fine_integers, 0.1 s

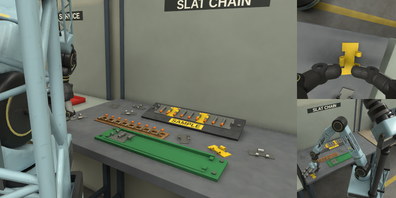R 622 2 41, 12 17 -98, 57 79 21, 16, tips 0 -21 158, 30 125 157, 0 18 161, -30 125 157. Camera -375 -205 394, 95 -19 -26, -19 -98 2
62171,223,4133,9436,29178,3070,1597,0,-2102,15826,3034,12453,15668,0,1824,16063,-3034,12453,15667

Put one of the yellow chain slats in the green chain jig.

62090,197,3322,9434,29158,3090,1634,0,-2091,15831,3034,12459,15660,0,1834,16056,-3034,12459,15660
